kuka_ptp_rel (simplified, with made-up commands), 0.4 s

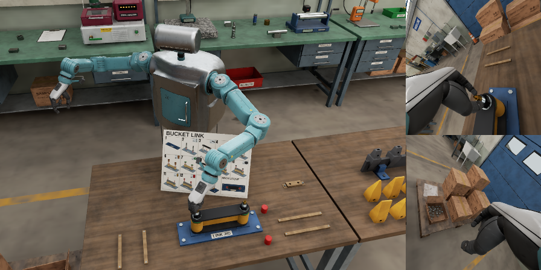R joints 63 70 -36 105 63 -82 33, 521 -423 272, 0 0 -100, 99 -14 0, 26, tips 15 19 124, 15 75 125, 6 44 74. L joints 73 66 -66 82 72 -55 14, 583 449 159, 0 1 -100, -100 4 0, 9, tips 15 -30 124, 15 -64 125, 6 -43 71. Torso joints 308. Base. Camera 1197 863 1118, -66 -42 -62, -55 83 2

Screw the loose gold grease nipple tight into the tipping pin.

R: GRIP(26.1)
L: PTP_REL {A1 1.17, A2 -7.75, A3 -0.41, A4 3.52, A5 -24.83, A6 -24.71, A7 50.54}
L: GRIP(8.8)
L: SET_middle({middle_x -0.1, middle_y 0.2, middle_z 2.4})
